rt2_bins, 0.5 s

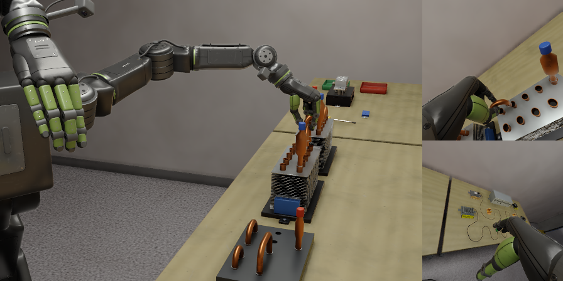R 422 55 379, 0 0 -100, 100 0 0, 96, tips 15 -12 123, 21 106 124, 4 106 125, -13 107 122, -28 104 102. L 186 827 193, 12 9 -99, -80 -58 -15, 2, tips 15 -34 124, 16 -57 126, 7 -45 63, -10 -43 56, -22 -42 51. Base. Camera 1156 -205 610, -77 56 -31, 59 81 0

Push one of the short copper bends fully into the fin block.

0 128 128 128 128 128 128 0 128 128 128 128 128 128 128 128 128 128 128 128 128 128 128 134 129 121 123 137 129 255 129 128 129 128 128 128 128 128 128 128 128 128 128 128 128 128 128 128
